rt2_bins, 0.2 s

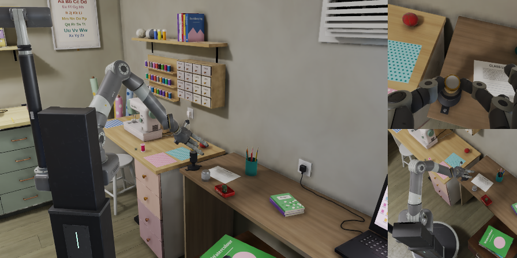R 619 -405 162, 54 -44 -72, -61 -79 3, 21, tips 0 -24 175, 30 95 176, 0 21 177, -30 95 177. Base. Camera -1233 -630 902, 94 11 -32, 11 -99 -1

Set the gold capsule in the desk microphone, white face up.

0 128 128 128 128 128 128 245 128 128 128 128 128 128 128 128 128 128 128 128 128 128 128
